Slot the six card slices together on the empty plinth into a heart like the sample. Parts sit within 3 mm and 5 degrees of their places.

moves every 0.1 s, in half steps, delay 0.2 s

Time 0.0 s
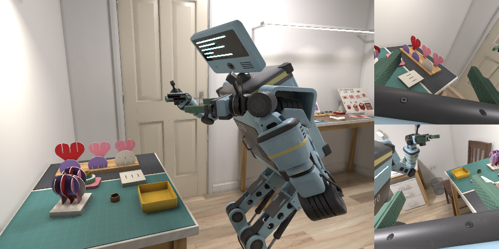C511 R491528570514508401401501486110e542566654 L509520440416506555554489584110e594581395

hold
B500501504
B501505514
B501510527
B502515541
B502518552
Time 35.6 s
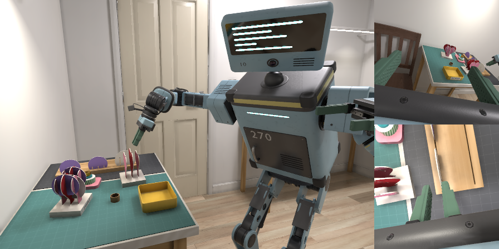C511 R443572500454587483466500594018e490526584 L582520374400506498497489599110e679581385

hold
R500516503
R497536502498500501500
R494552502
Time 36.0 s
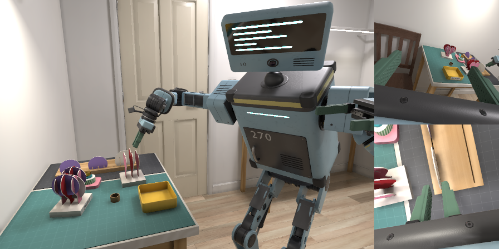C511 R443573501454588485468500595018e489526583 L582520374400506498497489599110e679581385

R494556502
R496550501
R497538500
R499522498
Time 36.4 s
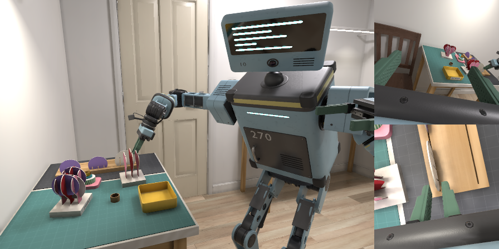C511 R442583501454587484468500595018e489527583 L582520374400506498497489599110e679581385

hold
hold
hold
R500500500500500500482
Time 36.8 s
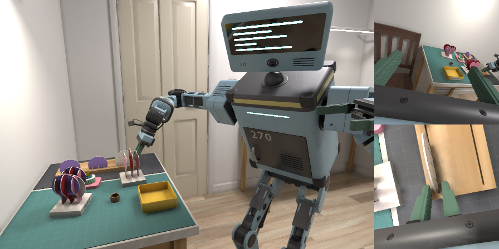C511 R441588501454587484468500595018e489527583 L582520374400506498497489599110e679581385

hold
hold
hold
R500492500
R500476500
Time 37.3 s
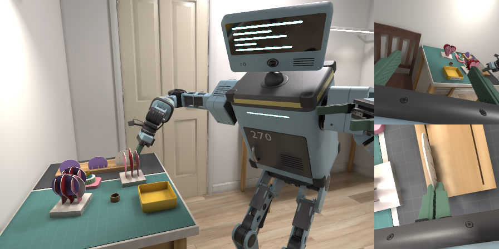C511 R441588501454587484468500595001e489527583 L582520374400506498497489599110e679581385

R500454500
R502430499
R505416489
R512408475
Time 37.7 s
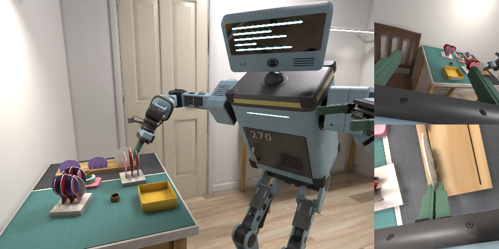C511 R441583501454587484468500595001e489527583 L582520374400506498497489599110e679581385

R518416456
R527428437500498500500
R533442426e477424436
R539454419500496500500e480428429
